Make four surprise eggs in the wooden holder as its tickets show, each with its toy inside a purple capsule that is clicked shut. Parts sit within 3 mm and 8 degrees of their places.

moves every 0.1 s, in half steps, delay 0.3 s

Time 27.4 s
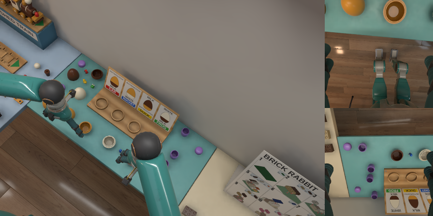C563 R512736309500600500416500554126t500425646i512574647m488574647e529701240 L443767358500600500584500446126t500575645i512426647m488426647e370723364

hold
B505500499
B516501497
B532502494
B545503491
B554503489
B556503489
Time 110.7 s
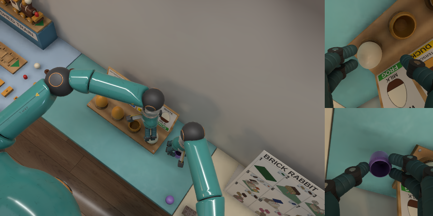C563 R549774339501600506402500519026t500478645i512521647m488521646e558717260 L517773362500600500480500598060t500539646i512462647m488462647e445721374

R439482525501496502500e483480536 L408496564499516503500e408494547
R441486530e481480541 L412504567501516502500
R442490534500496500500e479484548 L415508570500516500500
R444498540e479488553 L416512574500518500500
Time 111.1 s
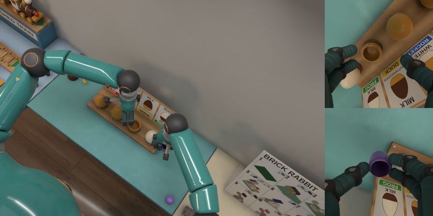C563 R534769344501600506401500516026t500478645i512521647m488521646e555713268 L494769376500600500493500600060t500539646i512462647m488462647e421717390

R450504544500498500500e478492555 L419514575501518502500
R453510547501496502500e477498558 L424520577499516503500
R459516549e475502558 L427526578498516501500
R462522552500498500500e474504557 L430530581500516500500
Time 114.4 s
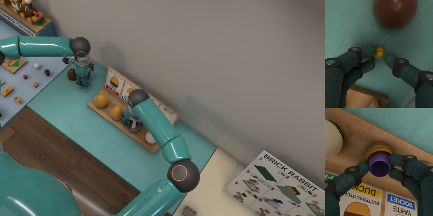C563 R508787371500600506401500511027t500478646i512521647m488521646e542717302 L454796421500600500524500597010t500515646i512489647m488489647e382733402

Lt500495497i500505497m500502498
hold
Lt500494498i500507498m500503499
Lm500502500
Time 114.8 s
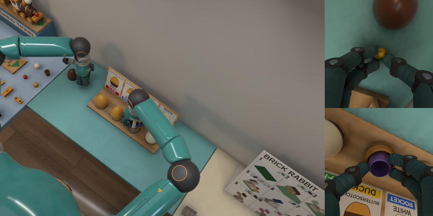C563 R508787371500600506401500511027t500478646i512521647m488521646e542717302 L454796421500600500524500597004t500513646i512490647m488495646e382733402

hold
hold
hold
Rt500504499i500497499m500497499 L500492500
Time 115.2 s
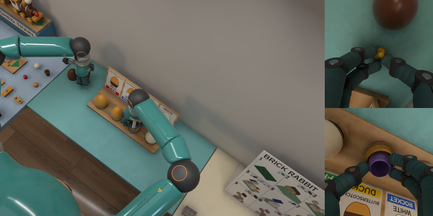C563 R508787371500600506401500511027t500478646i512521647m488521646e542717302 L454796421500600500524500597001t500512645i512491647m488497645e382733402

R500498500t500501500i500499500m500499500 L502480499
Rt500499500i500501500m500501500 L507460495502498499500
R500494500t500498500i500502500m500502500 L513444489
R500484500t500497500i500503500m500503500 L526438478500496500500e519468493
R501472497t500496500i500504500m500505500 L539442467500494500500
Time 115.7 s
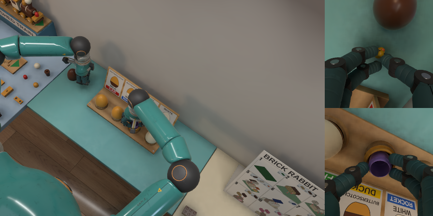C563 R508787371500600506401500511028t500477646i512522647m488522647e542717302 L454793421500600500524500597000t500511645i512492647m488497645e382732402

R509454484t500489500i500511500m500511500 L547450459500492500500
R517440466 L551458453498492501500
R530442444t500493499 L555464452500492500500
R541458425497500499500e532478426 L557470451500490500500i500507497
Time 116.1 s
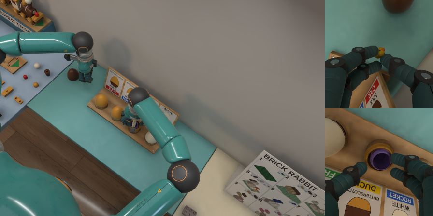C563 R508784370500600506401500511034t500474646i512524647m488525647e542715301 L459782416501600500521500598000t500511645i512492647m488497645e386727401

R547476412496500500500e535486417 L558476449500490500500
R548486410e536496412 L558480449500490500500
R548496410496500501500e535506410 L558486449500492500500
R548504410496500501500e531512412 L559488446500492500500
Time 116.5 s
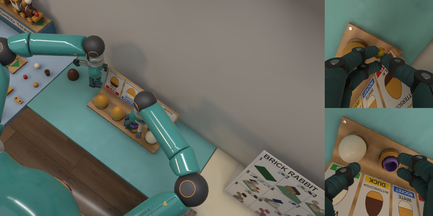C563 R514772359501600506401500511052t500465645i512534647m488534647e547711289 L470774406500600500514500599000t500511645i512492647m488497645e396723399

R547512412494500500500e528518413 L557494447500490500500
R547518412e522522411 L558498449500490500500
R547524412e517528408 L558504449500492500500
R547528412496500501500e512530406 L559506446499492498500
